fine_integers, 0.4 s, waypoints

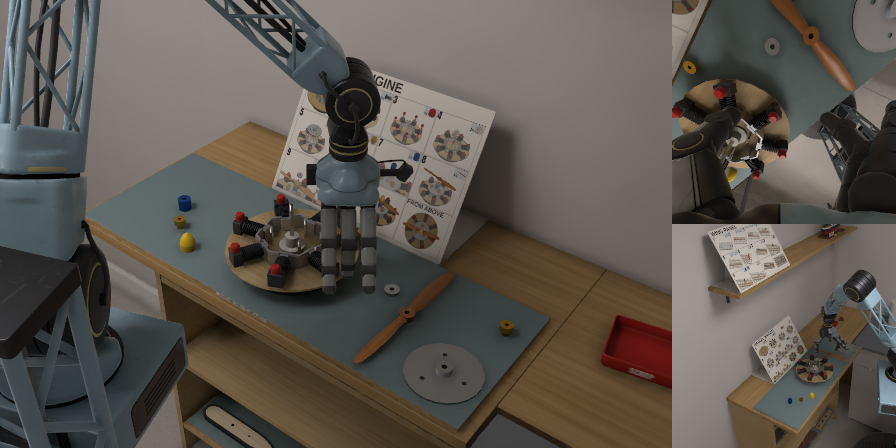R 486 -254 1038, 0 0 -100, -94 -33 0, 107, tips 0 -70 176, 30 125 157, 0 60 178, -30 121 160. Base. Camera -526 -553 1844, 77 24 -59, 31 -95 1
48646,-25414,103836,-25637,18143,55,10677,0,-6992,17629,3034,12462,15689,0,6014,17792,-3034,12080,16047,0,0,0

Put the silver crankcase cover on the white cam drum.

45026,-31645,101436,-26401,17082,-40,7679,0,-5658,17578,3034,12455,15697,0,4136,17041,-3034,12486,15668,-15,0,-1
